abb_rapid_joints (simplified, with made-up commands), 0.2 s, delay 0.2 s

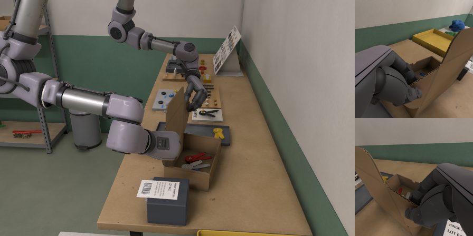R joints -29 15 111 70 -61 -21, 237 -147 990, -28 67 -69, 92 39 0, 0, tips 15 37 124, 21 52 125, 5 49 124, -11 40 63, -27 38 57. L joints -29 15 111 70 -62 -21, 238 145 989, -29 -66 -69, -92 40 0, 0, tips 15 -41 125, 21 -55 125, 5 -53 125, -11 -40 61, -27 -38 55. Torso joints 721. Base. Camera 480 -883 1468, -24 86 -44, 96 27 0
T_ROB_R: MoveAbsJ [-29.3,15.5,111.4,70.4,-61.5,-21.0], v10, fine, tool0;
T_ROB_R: g_MoveTo 0.0;
T_ROB_R: Set_thumb [15.3,37.1,124.1];
T_ROB_R: Set_index [20.8,51.9,125.4];
T_ROB_R: Set_middle [5.0,49.3,124.2];
T_ROB_R: Set_ring [-11.4,39.9,63.1];
T_ROB_R: Set_little [-27.1,37.7,56.7];
T_ROB_L: MoveAbsJ [-28.8,15.2,111.3,69.9,-62.2,-21.1], v10, fine, tool0;
T_ROB_L: g_MoveTo 0.0;
T_ROB_L: Set_thumb [15.0,-40.8,124.5];
T_ROB_L: Set_index [21.2,-55.4,125.4];
T_ROB_L: Set_middle [5.0,-52.6,125.1];
T_ROB_L: Set_ring [-11.4,-40.2,61.0];
T_ROB_L: Set_little [-27.1,-37.6,55.4];
Set_torso [720.8];
Set_base [0.0,0.0,0.0];

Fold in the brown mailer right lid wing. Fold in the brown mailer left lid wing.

T_ROB_R: MoveAbsJ [-19.5,12.4,107.2,66.2,-80.3,-28.7], v200, fine, tool0;
T_ROB_R: Set_thumb [16.4,52.3,118.0];
T_ROB_R: Set_index [19.9,43.2,121.6];
T_ROB_R: Set_middle [5.0,45.5,122.5];
T_ROB_R: Set_ring [-11.4,40.0,59.0];
T_ROB_R: Set_little [-27.1,37.7,54.7];
T_ROB_L: MoveAbsJ [-19.0,12.4,106.6,66.7,-80.5,-28.7], v200, fine, tool0;
T_ROB_L: g_MoveTo 0.1;
T_ROB_L: Set_thumb [16.9,-57.0,118.3];
T_ROB_L: Set_index [20.1,-46.8,122.4];
T_ROB_L: Set_middle [5.0,-46.3,122.1];
T_ROB_L: Set_ring [-11.5,-41.4,56.3];
T_ROB_L: Set_little [-27.1,-38.6,52.3];
Set_base [0.0,0.2,0.0];
